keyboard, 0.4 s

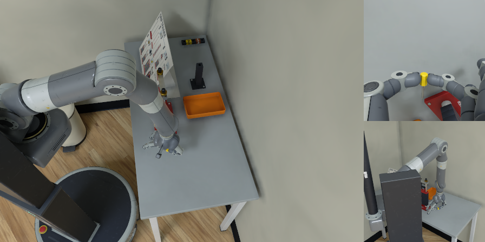R -36 1191 611, 1 100 8, -92 -2 40, 9, tips 0 -18 158, 30 107 170, 0 14 159, -30 100 173. Base. Camera 1981, 2 84 55, 100 -3 0

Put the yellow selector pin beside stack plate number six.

> a74 r13 w78 i6 e25 l2 x9 index 0 -4 3
